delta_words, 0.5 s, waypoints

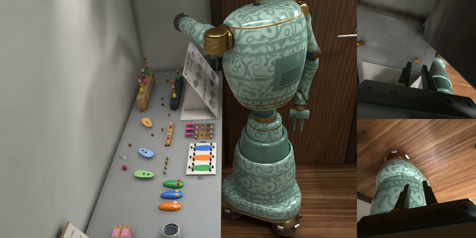R 577 1396 1809, -13 93 -35, 93 -1 -36, 30. L 98 1009 1983, 0 100 -1, 100 0 -10, 25. Base. Camera 1866, -6 56 82, 99 11 0

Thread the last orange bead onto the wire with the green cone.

R right 0 L right 1 down 44 away 1 tipaway 0 B500500500
